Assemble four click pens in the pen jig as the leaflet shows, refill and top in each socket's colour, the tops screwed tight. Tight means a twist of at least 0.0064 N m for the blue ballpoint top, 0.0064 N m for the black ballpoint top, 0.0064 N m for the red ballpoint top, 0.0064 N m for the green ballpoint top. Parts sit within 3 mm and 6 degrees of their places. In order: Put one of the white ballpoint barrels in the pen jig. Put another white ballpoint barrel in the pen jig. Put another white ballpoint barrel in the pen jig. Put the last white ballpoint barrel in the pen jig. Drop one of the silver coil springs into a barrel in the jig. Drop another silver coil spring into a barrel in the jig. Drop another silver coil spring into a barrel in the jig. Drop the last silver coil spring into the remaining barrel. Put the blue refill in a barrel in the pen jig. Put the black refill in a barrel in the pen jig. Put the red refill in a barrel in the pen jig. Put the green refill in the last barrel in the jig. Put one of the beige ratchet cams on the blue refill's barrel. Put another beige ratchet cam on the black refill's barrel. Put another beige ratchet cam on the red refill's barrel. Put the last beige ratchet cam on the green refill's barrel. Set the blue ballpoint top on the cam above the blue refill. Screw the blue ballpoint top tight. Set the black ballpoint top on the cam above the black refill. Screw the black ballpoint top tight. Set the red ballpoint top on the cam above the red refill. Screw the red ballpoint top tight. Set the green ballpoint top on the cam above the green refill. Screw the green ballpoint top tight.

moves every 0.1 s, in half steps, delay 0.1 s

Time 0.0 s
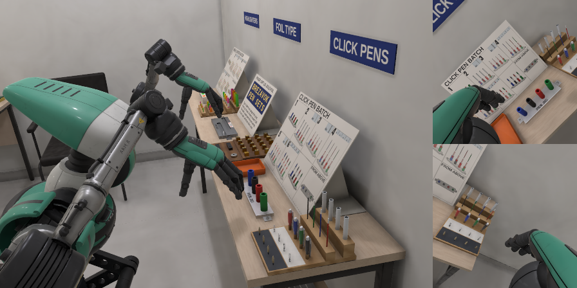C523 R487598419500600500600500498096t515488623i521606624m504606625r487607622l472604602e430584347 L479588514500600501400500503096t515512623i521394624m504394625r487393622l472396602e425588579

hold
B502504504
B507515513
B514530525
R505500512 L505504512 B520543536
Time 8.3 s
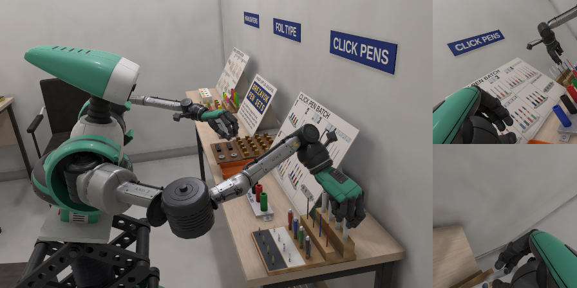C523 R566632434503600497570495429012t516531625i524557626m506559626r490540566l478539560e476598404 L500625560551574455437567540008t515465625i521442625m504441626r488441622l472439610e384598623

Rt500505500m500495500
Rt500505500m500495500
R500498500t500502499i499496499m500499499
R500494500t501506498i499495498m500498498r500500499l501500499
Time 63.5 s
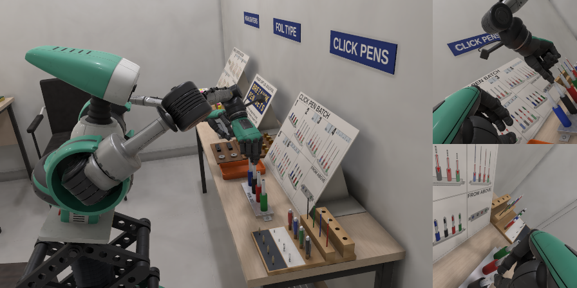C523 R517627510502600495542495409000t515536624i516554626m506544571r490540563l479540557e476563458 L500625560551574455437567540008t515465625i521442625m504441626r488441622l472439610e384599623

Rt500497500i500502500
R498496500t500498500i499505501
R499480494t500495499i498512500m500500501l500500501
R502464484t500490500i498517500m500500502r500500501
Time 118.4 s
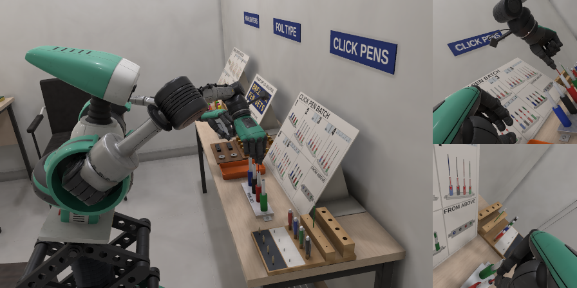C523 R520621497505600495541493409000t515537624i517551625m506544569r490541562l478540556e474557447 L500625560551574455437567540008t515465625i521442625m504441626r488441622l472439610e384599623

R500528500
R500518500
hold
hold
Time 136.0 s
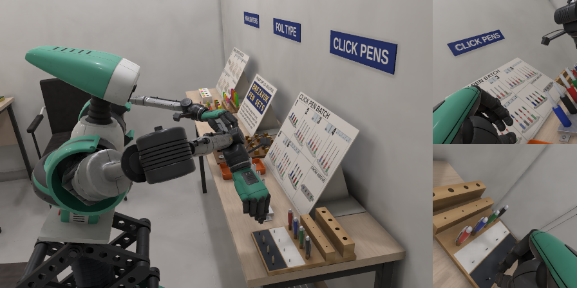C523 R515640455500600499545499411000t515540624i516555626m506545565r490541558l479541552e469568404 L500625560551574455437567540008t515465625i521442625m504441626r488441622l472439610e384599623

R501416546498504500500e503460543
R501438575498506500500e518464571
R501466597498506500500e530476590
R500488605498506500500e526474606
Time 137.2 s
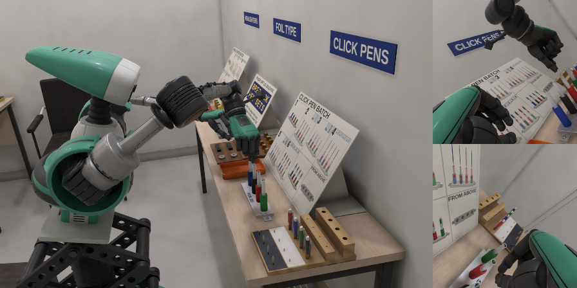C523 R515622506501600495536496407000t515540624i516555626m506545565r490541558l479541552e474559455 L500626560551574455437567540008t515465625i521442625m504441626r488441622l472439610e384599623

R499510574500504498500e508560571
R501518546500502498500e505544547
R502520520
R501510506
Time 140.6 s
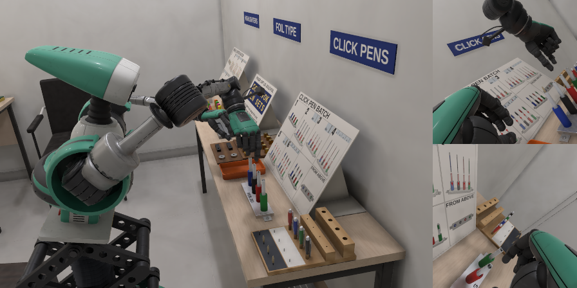C523 R515618500502600494538494408024t515520625i515574625m507544573r490540565l478540557e473556449 L500626559551574455437567540008t515465625i521442625m504441626r488441622l472439610e384599623

R501500383t500501500
R503498384502496502500
R501498383502494502500l500499501
R501500385504494502500
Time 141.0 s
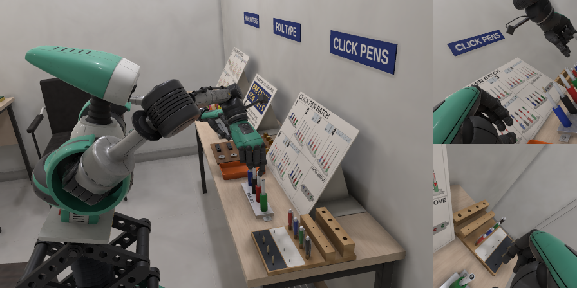C523 R516618474501600497542497409024t515520625i515574625m507544574r490540566l479540559e468555419 L500625560551574455437567540008t515465625i521442625m504441626r488441622l472439610e384599623

R501504385504494502500
R502520392
R501542402502496500500
R502570434
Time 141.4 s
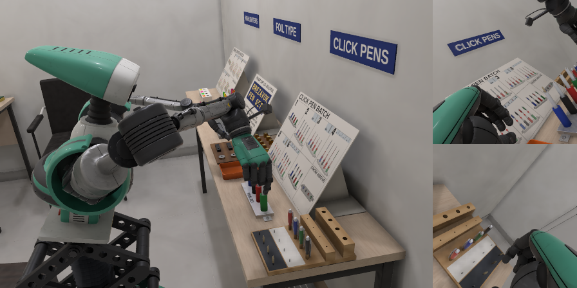C523 R516619454500600500546500411023t515520625i515574625m507544574r490540566l478539559e463559403 L500625560551574455437567540008t515465625i521442625m504441626r488441622l472439610e384599623

R500584466
R499576490
R500554498498500500500
R500526502
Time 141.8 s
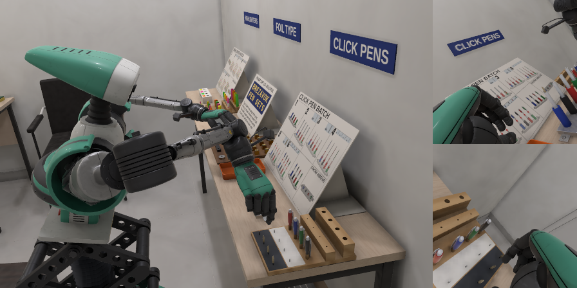C523 R516634444500600500547500412023t515520625i515574625m507544574r490540566l478539559e462568395 L500625560551574455437567540008t515465625i521442625m504441626r488441622l472439610e384599623

R498510500
hold
R500500500
hold
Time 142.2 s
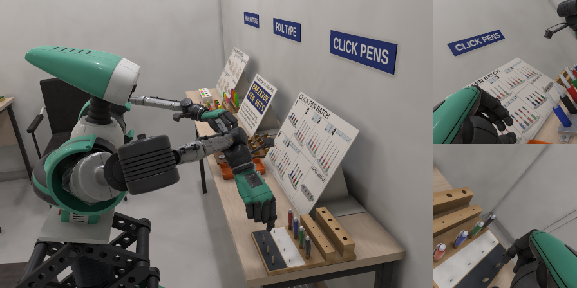C523 R516638444500600500547500412023t515520625i515574625m507544574r490540566l478539559e462569395 L500625560551574455437567540008t515465625i521442625m504441626r488441622l472439610e384599623

hold
hold
R498520500t500507500i500494500
R500544500t500512500i500489500
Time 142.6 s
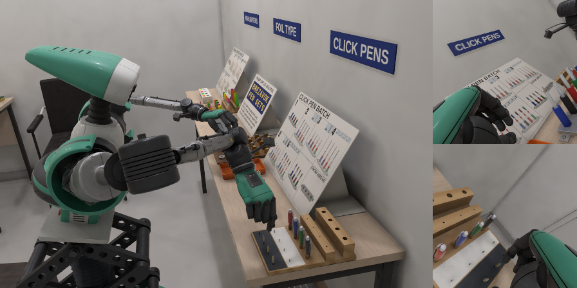C523 R517638444500600500547500412023t515521625i515574625m507544574r490540566l478539559e463569396 L500625560551574455437567540008t515465625i521442625m504441626r488441622l472439610e384599623

R500558500t500506500i500493500
R500554500t501506499i501494499m500500499r500500499l501501499
R500538500500500500500t500502500i500497500m500500501r500500501l501500500e510524497
R498520500t500502499i500498499r500500501e506520497
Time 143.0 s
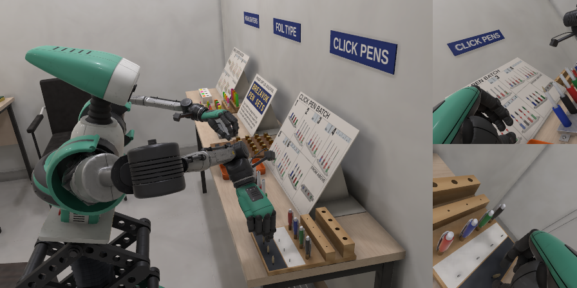C523 R517649445500600500547500412009t515530624i516564625m507544573r490540565l479539559e465572396 L500625560551574455437567540008t515465625i521442625m504441626r488441622l472439610e384599623

Rt500505498i500494498m500500498r500500498l500500499e502512496
R500502500t500501500i499500500m499500500r500500499l500500501
Rt500504500i500497500m500500499l500500499
R500500500t500505499i500496499m500500497r500500497l500500498
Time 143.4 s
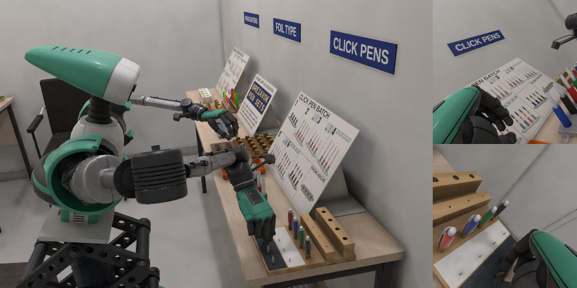C523 R517651445500600500547500412004t515533624i516561625m506544573r490540565l479539559e466575396 L500625560551574455437567540008t515465625i521442625m504441626r488441622l472439610e384598623

Rt500499501i500501501m500500501r500500501l500500501
Rt500502501i500499501l500500501
hold
Rt500505500i500496500
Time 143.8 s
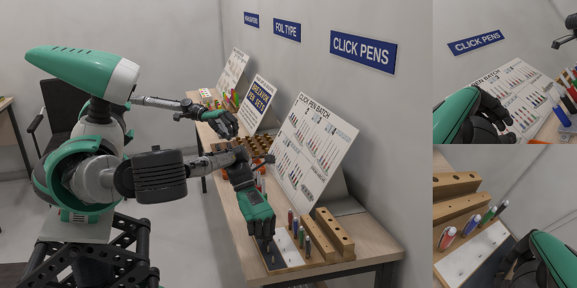C523 R517651445500600500547500412001t515535625i516560625m506543574r490540566l478539559e466575396 L500625560551574455437567540008t515465625i521442625m504441626r488441622l472439610e384598623

Rt500506500i501495500
Rt500505500
Rt500500499i501495500
Rt500505498i500497499
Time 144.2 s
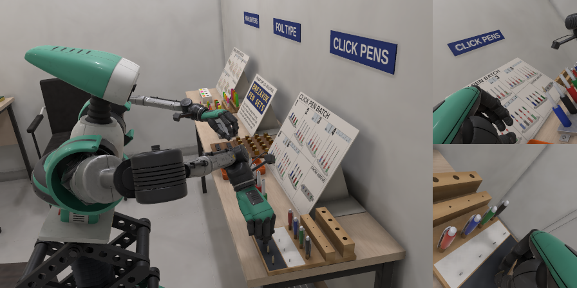C523 R516651445500600500547500412000t515539625i516556626m506543574r490540566l478539559e466575396 L500625560551574455437567540008t515465625i521442625m504441626r488441622l472439610e384598623

Rt501509497i501493497m500500497r500500498l501501498
Rt501510497r500500497
Rm500500497l501500497
Rm500500497r500500497l500500498
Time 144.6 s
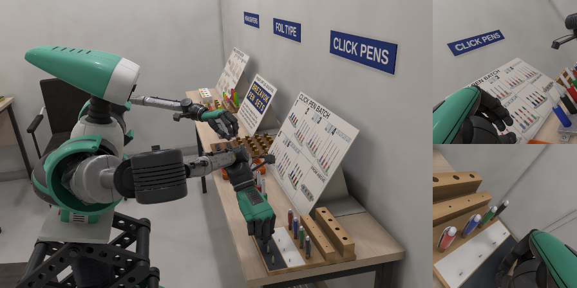C523 R516651445500600500547500412000t515540624i517555625m506544572r490540564l479540558e466575396 L500625560551574455437567540008t515465625i521442625m504441626r488441622l472439610e384598623

Rm500500497r500500497l500500498
Rm500500497r500500497l500500498
hold
Rm500500497r500501497l500501498
hold
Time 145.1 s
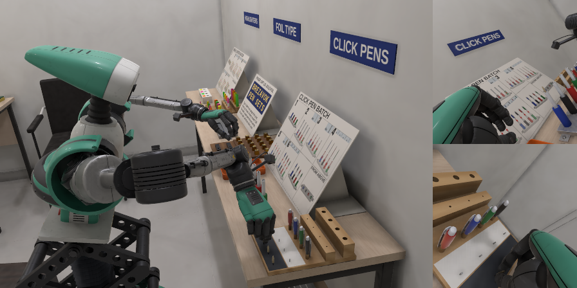C523 R516651445500600500547500412000t515540624i517555625m506544568r490540560l479540554e466575396 L500625560551574455437567540008t515465625i521442625m504441626r488441622l472439610e384598623

hold
Rt500504499i500497499r499500500
Rt500501500i500499500m500500501r500499501l500499501
Rt500499500i500501500
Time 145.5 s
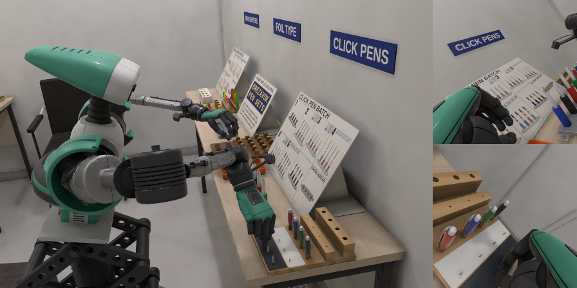C523 R517651445500600500547500412000t515539625i516556625m506544566r490541559l478540553e466575396 L500625560551574455437567540008t515465625i521442625m504441626r488441622l472439610e384598623

Rt500499500i500502500
Rt500498500i500502500
Rt500497500i499503500
Rt500490500i499508500m500500502r500500502l501500502
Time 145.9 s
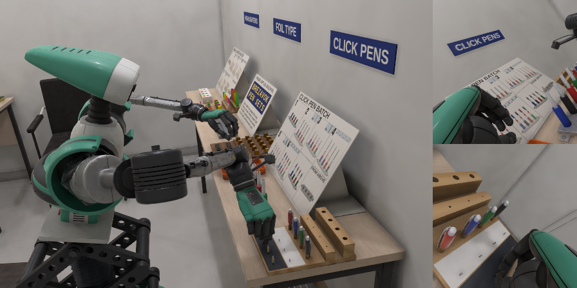C523 R517651445500600500547500412000t515538625i516557625m506544567r490540559l478540554e466575396 L500625560551574455437567540008t515465625i521442625m504441626r488441622l472439610e384598623

Rt500486500i499514500m500500505r500501503
Ri499511500m500500505r500500504l500500502
Rm500499504r500500504l500500502
Rm500500502r500500502
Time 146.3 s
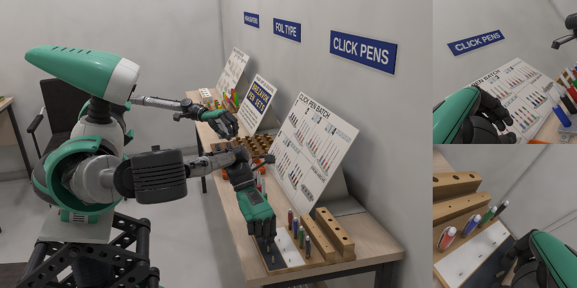C523 R517651445500600500547500412017t514524625i515570625m506544572r490540563l478540556e466575396 L500625560551574455437567540008t515465625i521442625m504441626r488441622l472439610e384598623

Rm500500502r500500502l500500502
Rr500500502
Rl500500502
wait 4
R500494500
R500484500
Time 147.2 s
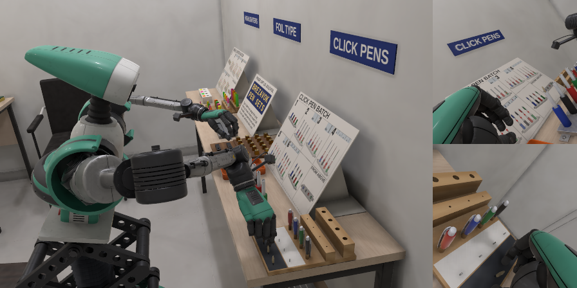C523 R517651445500600500547500412019t514523625i515571625m506543574r490540566l478539560e466575396 L500625560551574455437567540008t515465625i521442625m504441626r488441622l472439610e384598623

R500476500
R500476500
R498482500
R500490500
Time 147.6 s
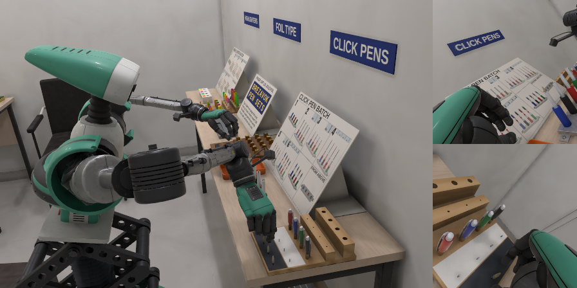C523 R517646445500600500547500412019t514523625i515571625m506543574r490540566l478539560e465574395 L500625560551574455437567540008t515465625i521442625m504441626r488441622l472439610e384598623

R500496500
hold
hold
R500512500t501506500i500495500
R500524498
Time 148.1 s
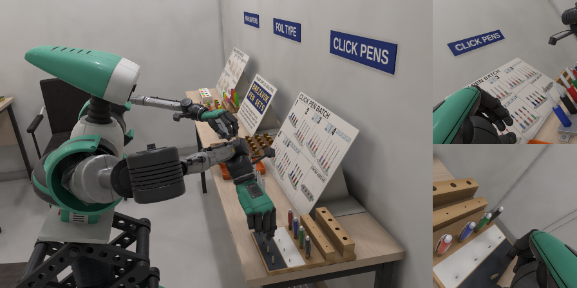C523 R517646445500600500547500412019t514523625i515571625m506543574r490540566l478539560e465574395 L500625560551574455437567540008t515465625i521442625m504441626r488441622l472439610e384598623

R500528498t500506500i500495500
R500518498t500505500i500495500
R500508500t500502499i500497499
Rt501507498i501493498m500500498r500500498l501500498
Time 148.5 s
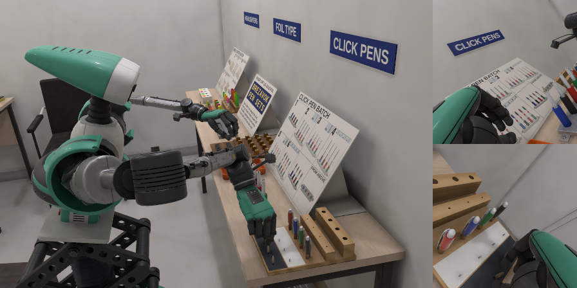C523 R517650444500600500547500412009t515530625i515565626m506543574r490540566l478539560e466576396 L500625560551574455437567540008t515465625i521442625m504441626r488441622l472439610e384598623

Rt500501500i500499500m499500500r499500500l501500500
Rt500504499i500496499m500500499r500500499l500500499
Rt500504499i501496499m500500497r500500497l500500497
Rt499502501i500498501m500500501r500500501l500500501
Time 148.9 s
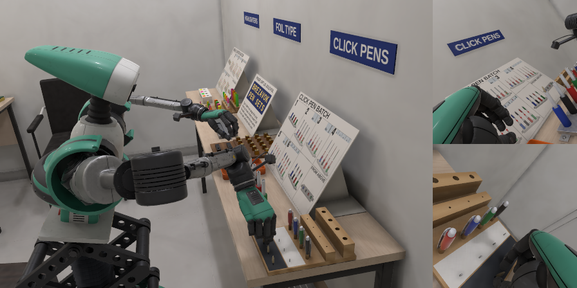C523 R517650444500600500547500412004t516534624i516561625m506543573r490540566l479539559e466576396 L500625560551574455437567540008t515465625i521442625m504441626r488441622l472439610e384598623

hold
Rt500501501i500499501
Rt500505500i500495500
Rt500506500i500495500
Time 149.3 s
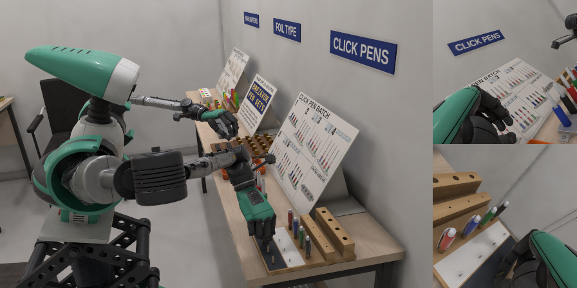C523 R517650444500600500547500412000t515536625i516559626m506543574r490540566l479539560e466576396 L500625560551574455437567540008t515465625i521442625m504441626r488441622l472439610e384598623

Rt500505500i501495500
Rt500503499
Rt501507497i501494497m500500499r500500498l500500499
Rt501509497i501492497m500500497r500500497l500500497
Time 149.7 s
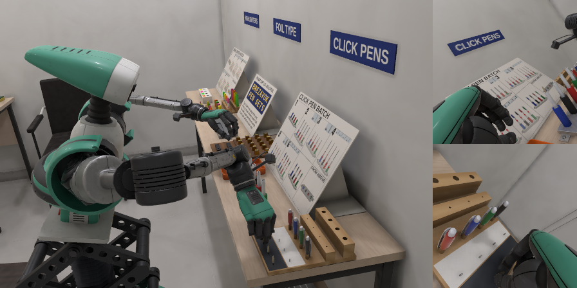C523 R517650445500600500547500412000t515539625i517555626m506543574r490540566l479539560e466576396 L500625560551574455437567540008t515465625i521442625m504441626r488441622l472439610e384598623

Rt501510497i501492497l501500497
Ri501493498m500500497r500500497
Rm500500497r500500497l501501498
Rm500500497l500500498
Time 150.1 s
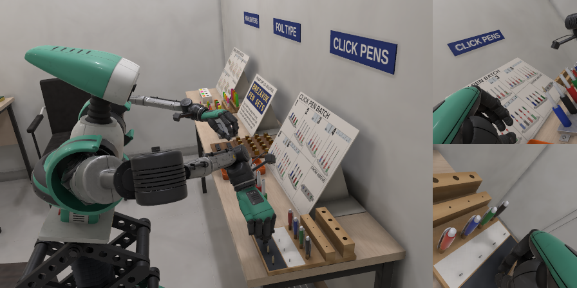C523 R517650445500600500547500412000t515539625i516554626m506543571r490540563l479539557e466576396 L500625560551574455437567540008t515465625i521442625m504441626r488441622l472439610e384598623

Rm500500497r500500497l500500498
R498496500m500500497l500500498
R498490500
R500474500500502500500m500501497r500501498l500501498
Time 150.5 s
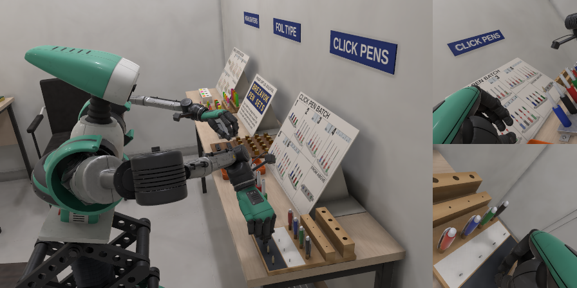C523 R517650445500600500547500412000t515540625i516554626m506544567r490540560l479540554e466576396 L500625560551574455437567540008t515465625i521442625m504441626r488441622l472439610e384598623

R500454500500504500500
R500426502498508500500e490472503
R499406506498510500500r500501499e489460511
R501398526498510500500
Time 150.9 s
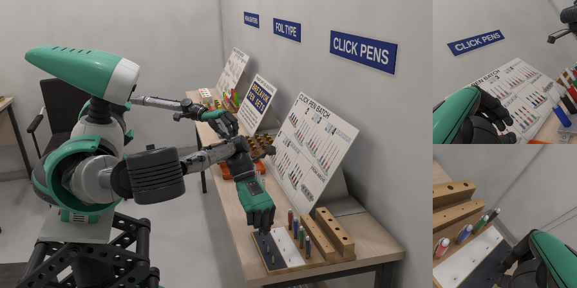C523 R517642444500600500544500410000t515540625i516555626m506545565r490541558l478541552e465573395 L500625560551574455437567540008t515465625i521442625m504441626r488441622l472439610e384598623

R502404549498510502500
R501432579498512502500
R502462601498514502500e537454601
R501488615496514500500e537456619
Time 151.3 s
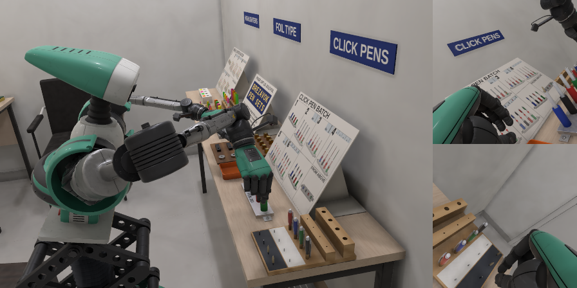C523 R517623453500600498537498407000t515540625i516555626m506545565r490541558l478541552e467565404 L500625559551574455437567540008t515465625i521442625m504441626r488441622l472439610e384599623

R503496617498512500500e526460624
R501498617498510500500e520474623
R501498615500510500500e516490621
R501498615500510500500e517508617
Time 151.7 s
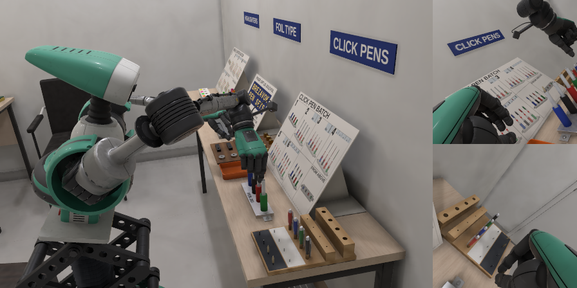C523 R517622479499600495528496404000t515540625i516555626m506545565r490541558l478541552e474557435 L500625560551574455437567540008t515465625i521442625m504441626r488441622l472439610e384599623

R501502613500510500500e513520614
R502502609498510500500
R501506599498508500500
R502512571500506498500e511546566
